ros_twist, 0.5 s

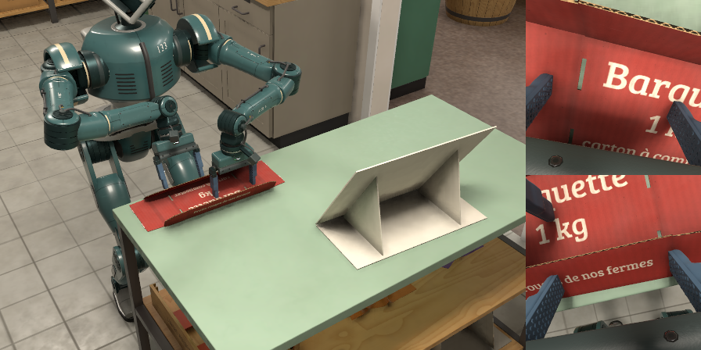R 385 -22 834, 45 0 -89, -1 -100 0, 100. L 469 96 814, 0 0 -100, 0 -100 0, 110. Base. Camera 1741 -588 1862, -70 43 -57, 52 85 0

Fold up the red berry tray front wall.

right_twist: {linear: {x: -0.044, y: -0.037, z: 0.005}, angular: {x: -0.01, y: 0.16, z: 0.01}}
right_gripper: {position: 0.090}
left_twist: {linear: {x: 0.000, y: 0.000, z: 0.000}, angular: {x: 0.00, y: 0.00, z: 0.00}}
left_gripper: {position: 0.110}
cmd_vel: {linear: {x: 0.000, y: 0.000}, angular: {z: 0.000}}
